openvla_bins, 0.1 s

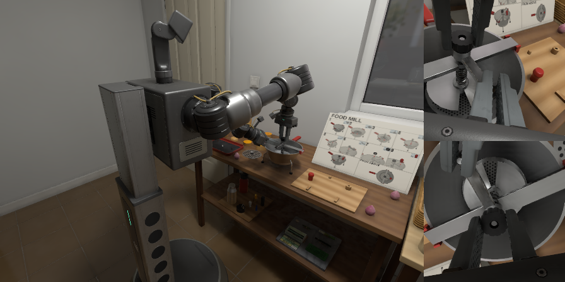R 385 -18 1144, 3 91 41, -52 -33 79, 28. L 332 12 1102, 92 35 19, 4 40 -91, 6. Base. Camera 623, -2 -91 -41

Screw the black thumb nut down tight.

128 128 128 129 128 129 40 128 128 128 128 128 128 1 128 128 128
